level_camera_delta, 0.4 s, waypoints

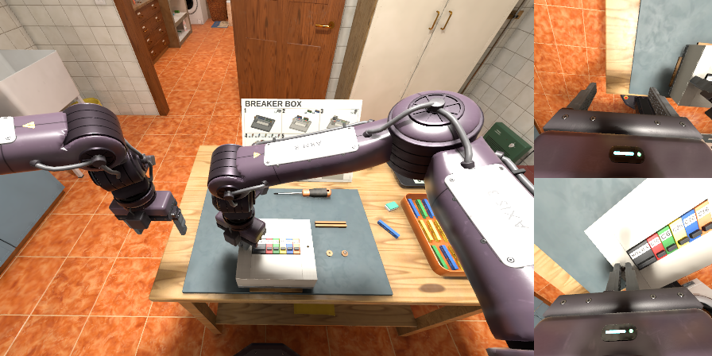R -60 554 268, 0 100 0, 87 0 -50, 8. L -254 478 269, 0 100 0, 100 0 -2, 95. Base. Camera 651, 0 74 67, 100 0 0

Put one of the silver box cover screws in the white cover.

R500501501500605500493 L500500500 B500500500
